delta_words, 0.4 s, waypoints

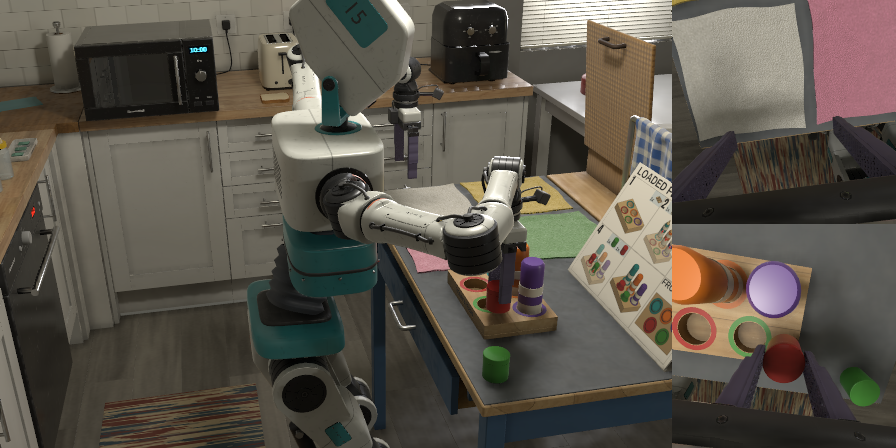R 312 814 1416, 1 100 0, 19 0 -98, 50. L 166 756 2004, 0 100 0, 17 0 -98, 128. Base. Camera 1776, -1 42 91, 100 3 0

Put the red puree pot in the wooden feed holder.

R left 19 down 2 away 122 tipaway 0 close 6 L right 0 tipaway 0 B500500500
